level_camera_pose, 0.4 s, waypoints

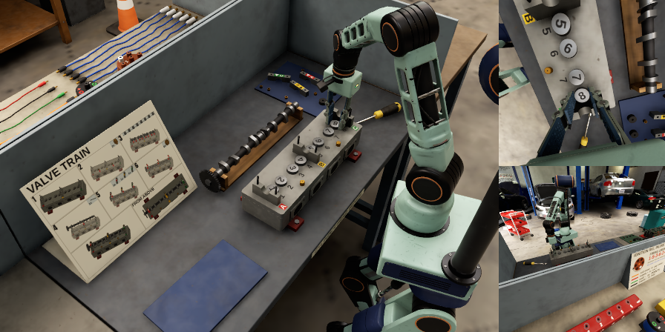R 270 1025 1193, 0 100 -1, -80 1 60, 32. Base. Camera 1140, 0 72 70, 100 0 0
R567756548500600499420501560032 B500500500

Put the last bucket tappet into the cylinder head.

R567756548500600499420501560046
